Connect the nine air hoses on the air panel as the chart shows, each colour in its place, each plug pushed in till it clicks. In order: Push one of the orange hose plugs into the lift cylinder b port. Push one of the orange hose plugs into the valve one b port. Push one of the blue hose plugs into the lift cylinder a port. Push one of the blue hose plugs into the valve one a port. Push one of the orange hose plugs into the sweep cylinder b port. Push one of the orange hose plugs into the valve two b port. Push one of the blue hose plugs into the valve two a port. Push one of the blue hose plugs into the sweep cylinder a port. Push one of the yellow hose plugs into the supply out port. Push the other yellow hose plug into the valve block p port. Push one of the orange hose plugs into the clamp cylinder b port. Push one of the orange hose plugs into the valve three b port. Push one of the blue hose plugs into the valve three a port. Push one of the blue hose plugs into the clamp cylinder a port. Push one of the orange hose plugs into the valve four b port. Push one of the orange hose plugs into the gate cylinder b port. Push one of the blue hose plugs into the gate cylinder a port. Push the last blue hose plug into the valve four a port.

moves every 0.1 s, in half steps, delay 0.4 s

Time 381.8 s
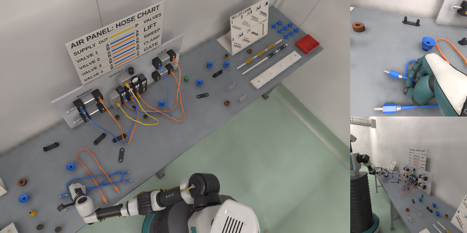C564 R397861291458590487471500596000t517543607i518559606m507544565r490541557l478541552e503801275

Rr499501499
Rt502511492i502491496r500501500
Rt501502496i500497499m500499504r500500502l501499503
Rt500491500i499504501m500500506r500499505l501497505
Rt500487500i499506502m500498508r500498508l500498505
Rt500486500i499508502r500499507l500499503
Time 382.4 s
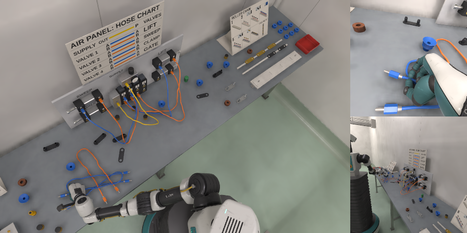C564 R397861291458590487471500596000t517543607i519559606m506545563r490542556l478542551e503801275

Rt500492500i499504501m500500502l500500502
Rt500498500m500501503r500500502
Rl500500502
Ri500499500
Rl500500502
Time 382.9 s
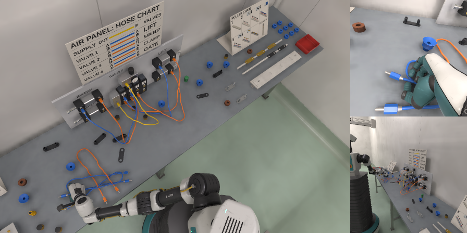C564 R397861291458590487471500596010t517529606i518565608m507543571r490540565l478539557e503801275

R502490499l501500501
R502478499
R502468499
R503462496
R503468496
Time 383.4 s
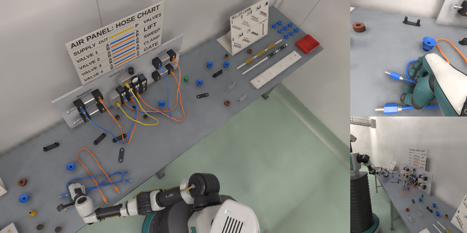C564 R397860292458590487471500596010t517529606i517565608m507544574r490540566l479539559e503801275

hold
R502492499
hold
hold
hold
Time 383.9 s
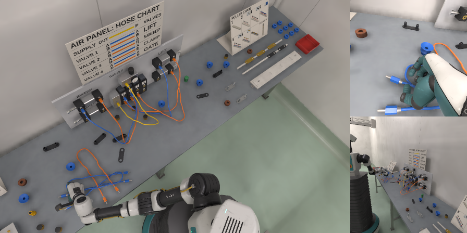C564 R397854291458590487471500596010t517529606i517565608m507544574r490540566l479539559e505802275

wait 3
R498504496500492500500t500501500i500498500
R494512496500482500500t500505498i501494498m500500499r500500499l500500499
R491518496500474500500t500502499i500498499m500500501r499500500l500500501
R491520496500474500500t501507497i501494497m500500498r500500498l500500499
R493522495500480500500t500500501i500499500m500500501r500500501l500500501
R494524496t501504499i501494498m500500498r500500498l500500498
R498522496501496502500t500498501i500500501m500500501r500500501l500500501
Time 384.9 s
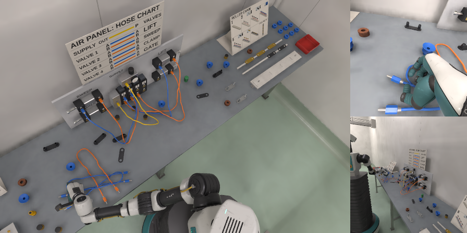C564 R396857291460590484462500593005t518532605i518561607m507544573r490540565l479539559e504802276

R501516497t500498501i500503502m500500501
R504508498i499505503
R502502499
hold
R502502499499500498500
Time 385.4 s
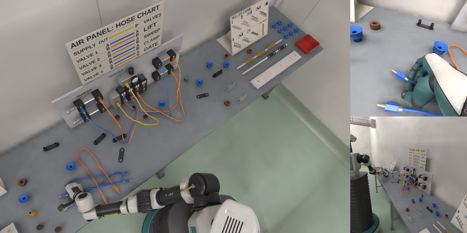C564 R394863290461590480454500589002t518534605i519559606m507543573r490540565l478539559e503801278

Ri499503501
hold
hold
Rt499505500i500497501
Ri500496501
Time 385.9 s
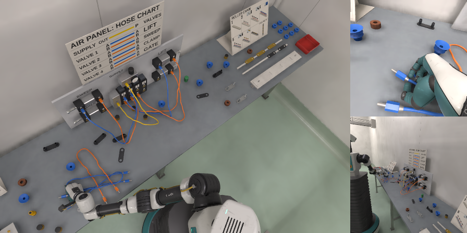C564 R394863290461590480454500589004t518532606i518560607m507544574r490540566l478539560e502800278

Rt500504500
Rt500502500i500495500
Ri501495500
R504502496t500497500i501495500
Rt501501499i501496498
Rt501507496i501492495m500500497r500500498l501500498
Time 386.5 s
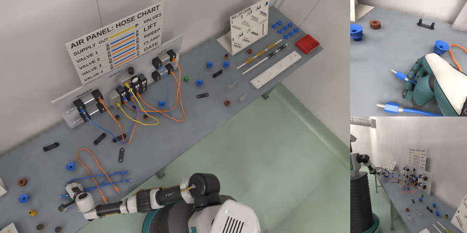C564 R394863291461590480454499589000t517537606i518558608m507544574r490540566l478539560e502800278

Rt501513493i502488492r500500497
Rt502514493m500500497l501500497
Rt502513493i503488492m500500497r500500497l501500497
Ri502487492m500500497r500500497
Rm500500497l500500498
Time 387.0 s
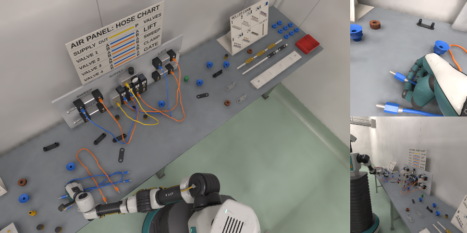C564 R394863290461590480454499589000t517537606i519555608m507544572r490540564l479539558e502800278

Rt502513493m500500497r500500497l500500498
Rm500500497l500500498
hold
Rm500500497r500501498l500501498
hold
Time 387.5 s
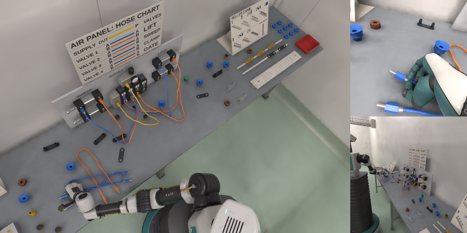C564 R394863290461590480454500589000t517537606i519554608m507544568r490540561l479539555e502800278

hold
R503494496m500501499r500501498l500501499
R503486496
R503472496
R503460496m500501499r499502499l500501499
R504450498
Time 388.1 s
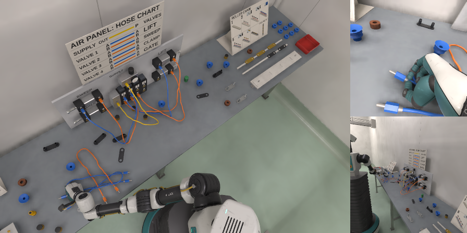C564 R394863290461590480454500589000t517537606i519554608m507544564r490541558l478540552e502801278

R504448498
R502462499
hold
hold
hold
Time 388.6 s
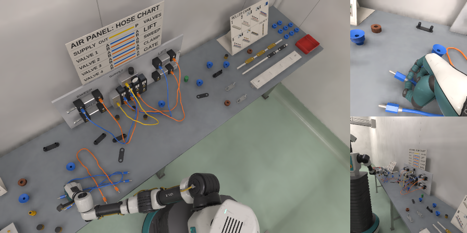C564 R394854290461590480454500589000t517537606i519554608m507545562r490543556l478542551e505802277

R502494499
R504494500500506500500
R511492504499518498500
R518490504499530498500
R524486508500540500500
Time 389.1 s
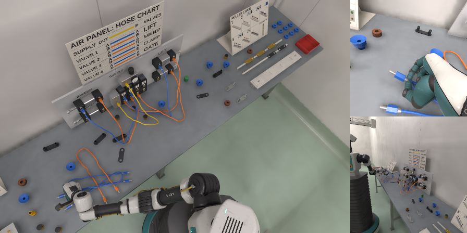C564 R394853290461590480454500589000t517537606i519554608m507545562r490543556l478542551e505803277

R529482508502548504500
R532474511503556505500
R533464512505558511500
R534456514509558513500
R534450514511556517500
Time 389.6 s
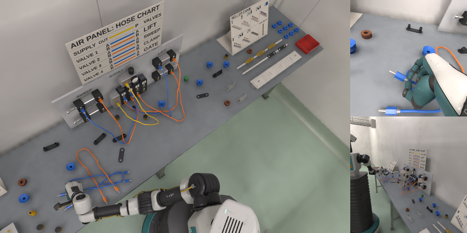C564 R397851292458590488473501596000t517537606i519554608m507545562r490543556l478542551e505802274

R534442514514554520500
R534434514516552523500
R533428512518550527500
R533420512518550531500
R535412511519548533500
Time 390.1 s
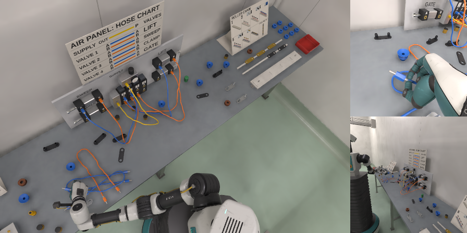C564 R405841297448584518524495597000t517537606i519554608m507545562r490543556l478542551e503800270

R538404512518546536500
R539396516518544536500
R539386520519542537500
R539380525516538537500
R543376532514534536500
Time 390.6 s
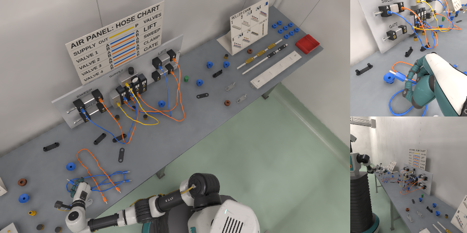C564 R413821302443565551562493578000t517537606i519554608m507545562r490543556l478542551e502798266

R544376538508528534500
R547376544505522529500
R551378548502514526500
R555380551500508522500
R560382553499502521500
